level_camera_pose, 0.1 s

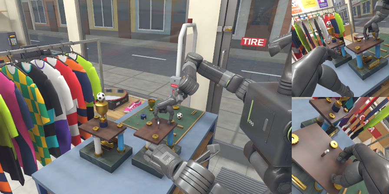R 91 504 852, 0 100 0, -94 0 35, 39, tips 20 19 125, 23 74 126, 6 73 126, -10 40 66, -21 39 59. L 71 469 518, 8 82 56, 66 38 -65, 96, tips 15 12 123, 21 -106 124, 4 -106 125, -13 -107 122, -28 -104 102. Base. Camera 1606, 0 40 91, 100 0 0
R523626463500600500406500535039t500500500i500500500m500500500r500500500l500500500 L518617379508582556566538435096t500500500i500500500m500500500r500500500l500500500 B500500500

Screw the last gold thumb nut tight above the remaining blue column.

R524626468500600500406500535034t496505499l500500499
